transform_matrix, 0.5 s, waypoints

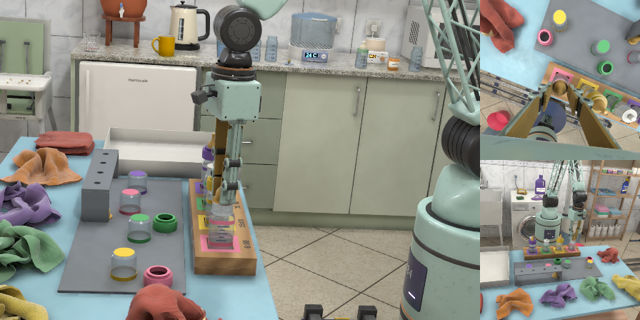R 620 90 172, 0 1 -100, 28 -96 -1, 42. Base. Camera 732 1453 683, -10 -95 -31, -99 8 8
matrix: 0.961 0.276 0.005 0.620 0.275 -0.961 0.009 0.090 0.007 -0.007 -1.000 0.172; gripper: 0.042
base: 0.000 0.000 0.000

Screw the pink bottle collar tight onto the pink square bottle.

matrix: 0.961 0.275 0.007 0.622 0.275 -0.961 0.009 0.092 0.009 -0.007 -1.000 0.217; gripper: 0.076
